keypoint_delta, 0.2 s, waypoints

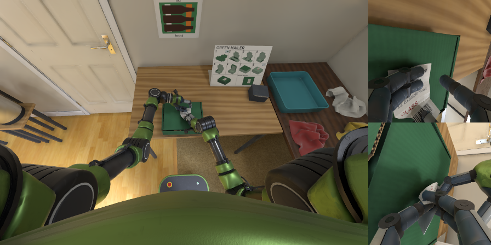R 31 772 423, -48 51 71, -30 -86 42, 0, tips 0 -2 143, 12 -2 143, -12 4 145. L 35 773 501, 63 78 2, 78 -63 2, 23, tips 0 24 145, 12 -17 145, -12 -17 145. Base. Camera 884, 2 89 45, 100 -2 0

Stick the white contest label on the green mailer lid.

R497489507498501497496493501t500497500i500504500m500503500 L501514499521484499483515498t500500500i500475505m500476504 B500500500
